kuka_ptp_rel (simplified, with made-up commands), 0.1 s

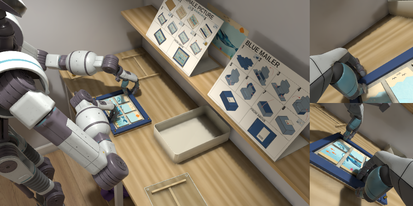R joints 47 35 -84 127 -4 -93 86, 441 2 41, 9 -1 -100, 100 -2 9, 23, tips 21 37 154, 34 81 155, 9 81 155. L joints 35 34 -41 107 18 -76 43, 648 148 44, -5 0 -100, -100 2 5, 19, tips 21 -40 152, 34 -80 155, 9 -80 154. Torso joints 548. Base. Camera -12 -1177 1342, 39 62 -68, 87 -50 5

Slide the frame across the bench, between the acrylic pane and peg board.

R: GRIP(26.5)
R: SET_thumb({thumb_x -0.1, thumb_y -3.0, thumb_z 0.1})
R: SET_index({index_x 0.0, index_y 1.5, index_z 0.0})
R: SET_middle({middle_x 0.0, middle_y 2.2, middle_z -0.1})
L: GRIP(23.3)
L: SET_thumb({thumb_x -0.2, thumb_y 2.0, thumb_z 0.0})
L: SET_index({index_x 0.0, index_y -1.5, index_z 0.0})
L: SET_middle({middle_x 0.0, middle_y -2.4, middle_z 0.0})
